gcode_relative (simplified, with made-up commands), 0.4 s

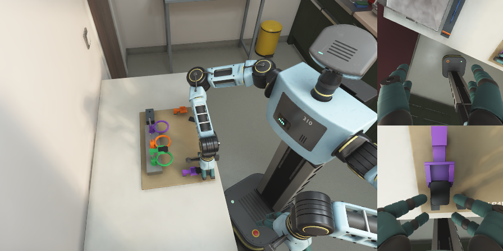R 384 -153 28, -2 -3 -100, -39 -92 3, 40, tips 19 -28 112, 19 28 113, -19 27 112, -19 -27 112. L 442 265 355, 0 0 -100, 0 -100 0, 112, tips 19 66 131, 19 -66 131, -19 -66 131, -19 66 131. Base. Camera 741 283 1066, -32 -53 -78, -86 52 0

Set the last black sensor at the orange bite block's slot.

T1 G91 G1 X-1.9 Y-4.0 Z11.1 A0.0 B0.1 C-0.5 S39.9
